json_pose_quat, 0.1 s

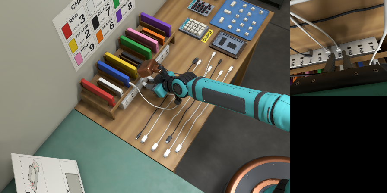R 784 -100 57, 76 -5 -65, 6 100 0, 23. Camera 380 472 1199, 30 -39 -87, -86 -51 -6
{"arm": {"position": [0.784, -0.100, 0.057], "rotation": [0.420, 0.029, 0.907, -0.013], "gripper": 0.023}}

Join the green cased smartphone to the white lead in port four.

{"arm": {"position": [0.747, -0.106, 0.101], "rotation": [0.433, 0.051, 0.900, -0.011], "gripper": 0.018}}
